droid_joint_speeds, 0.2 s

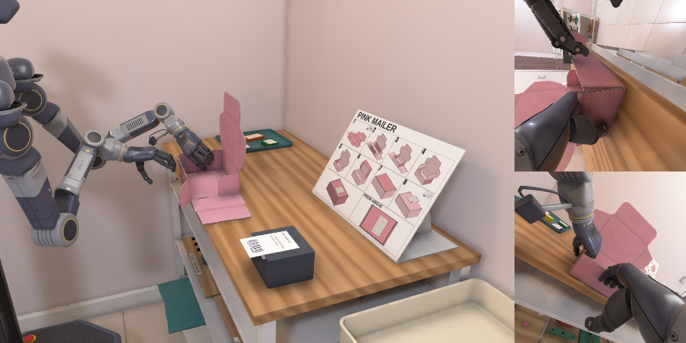R joints -48 20 -13 99 -53 -84 55, 456 68 893, 47 -5 -88, 88 -9 47, 73, tips 15 3 124, 21 91 126, 4 91 125, -13 91 122, -27 93 108. L joints 24 42 -30 78 55 -76 -101, 624 138 880, 66 -2 -75, 11 99 7, 3, tips 18 -44 122, 23 -63 126, -1 -61 122, -19 -60 121, -29 -62 109. Torso joints 531. Base. Camera 300 -1234 1419, 33 86 -38, 93 -36 0

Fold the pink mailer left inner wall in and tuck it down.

[0.10, -0.02, 0.01, -0.05, 0.04, 0.33, -0.05, 0.24, 0.000, 0.000, 0.000, 0.000, 0.000, 0.000, 0.000, 0.000, 0.000, 0.000, 0.000, 0.000, 0.000, 0.000, 0.000, -0.01, -0.03, 0.00, -0.07, 0.00, 0.06, -0.07, 1.00, 0.000, 0.000, 0.000, 0.000, 0.000, 0.000, 0.000, 0.000, 0.000, 0.000, 0.000, 0.000, 0.000, 0.000, 0.000, -0.001, 0.000, 0.000, 0.00]
